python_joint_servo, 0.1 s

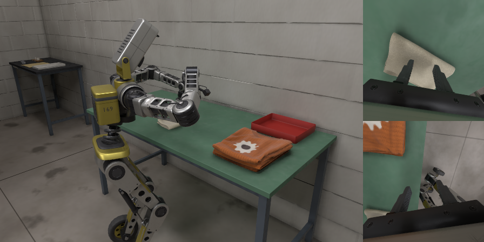R joints 98 71 -71 132 -70 108 -66, 298 -261 1033, 0 0 -100, -76 -65 0, 59. L joints 91 37 -101 104 87 -91 9, 423 169 875, -3 18 -98, -85 -53 -7, 46. Torso joints 372. Base. Camera -241 -1408 1506, 36 86 -36, 92 -40 -2
right.servo_j([1.708, 1.242, -1.242, 2.297, -1.217, 1.878, -1.160])
right.gripper.move(0.059)
left.servo_j([1.595, 0.644, -1.754, 1.809, 1.511, -1.580, 0.161])
left.gripper.move(0.046)
torso.move(0.372)
base.move(0.000, 0.000, 0.000)

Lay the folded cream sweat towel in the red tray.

left.servo_j([1.582, 0.642, -1.751, 1.806, 1.499, -1.580, 0.331])
